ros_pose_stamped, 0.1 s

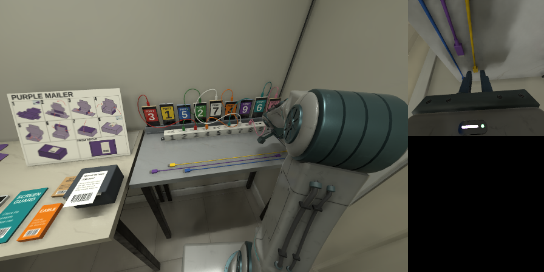R 472 -270 27, 10 -60 -79, 99 15 1, 19. Head -2 38. Camera 10 147 464, 79 -3 -61, -3 -100 0
pose: {position: {x: 0.4718, y: -0.2698, z: 0.0275}, orientation: {x: 0.618, y: 0.717, z: -0.208, w: 0.247}}
gripper: {position: 0.0189}
head: {pan: -0.033, tilt: 0.661}

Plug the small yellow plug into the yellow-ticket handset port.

pose: {position: {x: 0.4719, y: -0.2739, z: 0.0211}, orientation: {x: 0.619, y: 0.716, z: -0.208, w: 0.247}}
